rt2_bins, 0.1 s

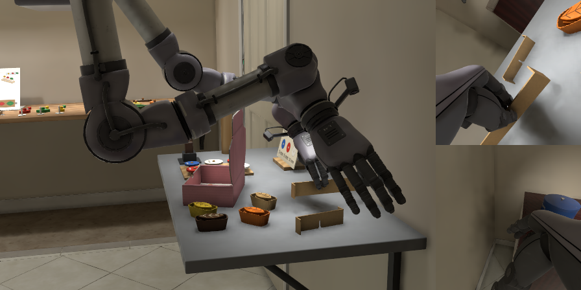R 479 -304 990, 50 -7 -86, -11 -99 2, 96, tips 15 -12 123, 26 105 124, 5 106 125, -16 106 122, -40 102 103. L 571 201 848, 35 0 -94, -1 100 0, 0, tips 15 -40 124, 21 -54 125, 5 -53 125, -11 -40 61, -27 -38 56. Base. Camera 93 -1047 1247, 16 96 -21, 98 -17 -3

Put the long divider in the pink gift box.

0 128 128 128 128 128 128 0 128 128 128 128 128 128 128 128 128 128 128 128 128 128 128 128 128 132 128 128 128 255 128 128 128 128 128 128 128 128 128 128 128 127 128 128 127 128 128 128
